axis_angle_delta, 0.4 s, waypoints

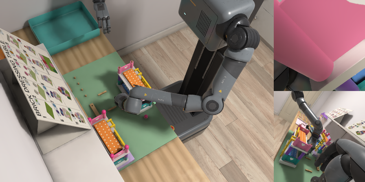R 427 -314 248, 10 32 -94, 27 90 34, 22, tips 17 28 123, 25 66 124, 6 66 124, -13 40 66. L 503 41 38, 0 0 -100, -5 100 0, 33, tips 17 -22 124, 26 -72 125, 6 -72 124, -13 -40 66. Base. Camera 860 647 1415, -29 -41 -86, -87 49 6

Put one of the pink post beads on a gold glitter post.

right position: 0.0 0.0 0.0; gripper: 2.2; thumb: 0.0 0.0 0.0; index: 0.0 0.0 0.0; middle: 0.0 0.0 0.0; ring: 0.0 0.0 0.0
left position: 0.0 0.0 -1.0; rotation: -0.52 -0.72 0.47 0.1; gripper: 3.3; thumb: 0.0 0.0 0.0; index: 0.0 0.1 0.0; middle: 0.0 0.1 0.1; ring: 0.0 0.0 0.0
base: 0.0 0.0 0.0
